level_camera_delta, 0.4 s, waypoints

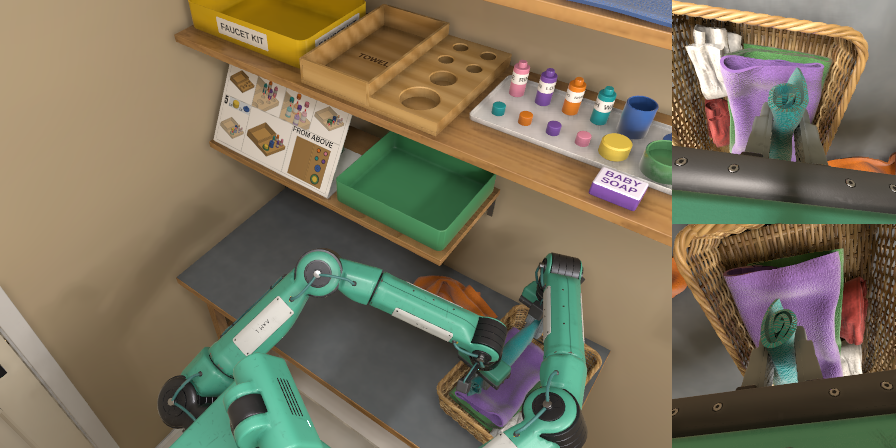R 453 1212 801, -12 99 -11, 65 0 -76, 19. L 300 1211 664, 11 99 10, -65 0 76, 20. Base. Camera 1362, -3 71 70, 100 4 0

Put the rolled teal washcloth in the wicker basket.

R509549511500496499499 L515549506500495500499 B500500500
